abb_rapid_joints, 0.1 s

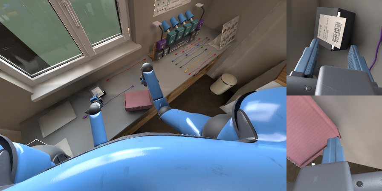R joints -12 23 90 -1 -107 -49, 573 -112 179, 11 0 -99, 87 -49 9, 0. L joints 11 -11 109 -3 -44 -75, 534 313 141, 78 19 -60, -52 -33 -79, 53. Torso joints 747. Base. Camera 95 -11 875, 47 -8 -88, -16 -99 0
T_ROB_R: MoveAbsJ [-12.5,22.7,90.4,-1.4,-107.1,-48.5], vmax, fine, tool0;
T_ROB_R: g_MoveTo 0.0;
T_ROB_L: MoveAbsJ [11.1,-11.4,109.0,-3.1,-44.3,-75.1], vmax, fine, tool0;
T_ROB_L: g_MoveTo 53.0;
Set_torso [747.2];
Set_base [0.0,0.0,0.0];

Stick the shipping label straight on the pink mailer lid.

T_ROB_L: MoveAbsJ [11.2,-8.4,101.5,-3.2,-39.7,-74.9], vmax, fine, tool0;
Set_base [0.0,0.1,0.0];
